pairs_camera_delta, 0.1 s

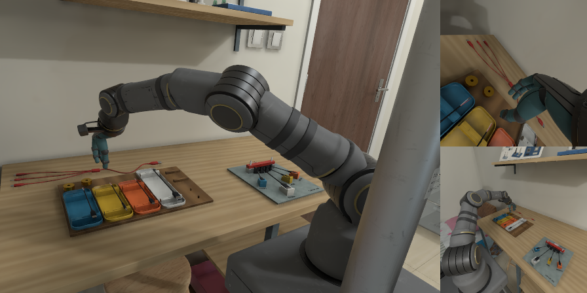R -318 41 791, -8 94 34, -60 -32 74, 33, tips 12 17 105, 20 62 105, 5 62 106. Base. Camera 409, 9 -94 -33

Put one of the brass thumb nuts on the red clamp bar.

position x=-36 y=+15 z=-10 rotation rx=+0.2 ry=-1.0 rz=+0.4 grip=-1 thumb thumb_x=+0 thumb_y=+0 thumb_z=+0 index index_x=+0 index_y=+0 index_z=+0 middle middle_x=+0 middle_y=+0 middle_z=+0 | base forward=+0 left=+0 turn_left=+0.0
